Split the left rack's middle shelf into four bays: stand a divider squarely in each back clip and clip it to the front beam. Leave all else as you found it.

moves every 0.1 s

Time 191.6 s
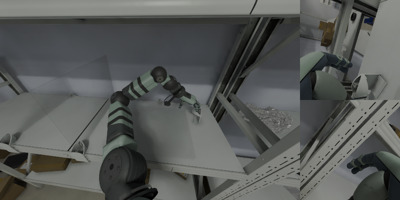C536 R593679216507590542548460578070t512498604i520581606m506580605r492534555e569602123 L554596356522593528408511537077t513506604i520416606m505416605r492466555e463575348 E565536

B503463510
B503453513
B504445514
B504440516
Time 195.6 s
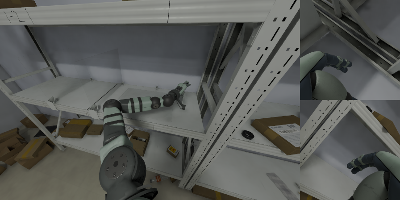C536 R592679217507590542548460578070t512498604i520581606m506580605r492534555e569602124 L560591397553555564461584461079t513507604i520414606m505415605r492466555e452585345 E565536

L499505505495488487500
L499504504494488487500
L499504504494489487500
L499505504494489487500
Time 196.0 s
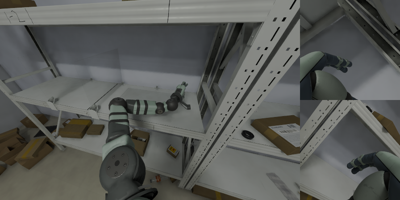C536 R592679217507590542548460578070t512498604i520581606m506580605r492534555e569602124 L559593400552551569486585449079t513507604i520414606m505415605r492466555e458584348 E565536

L499505504493488487500
L500505504493488488500
L500505503493488488500
L499505503493488488500
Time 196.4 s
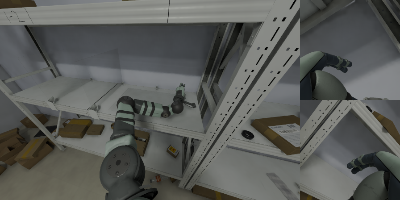C536 R592679217507590542548460578070t512498604i520581606m506580605r492534555e568602124 L559596402548549572511579439079t513507604i520414606m505415605r492466555e467583350 E565536

L499505503493488488500
L499504504493489488500
L499504504492489488500
L499504504492488488500
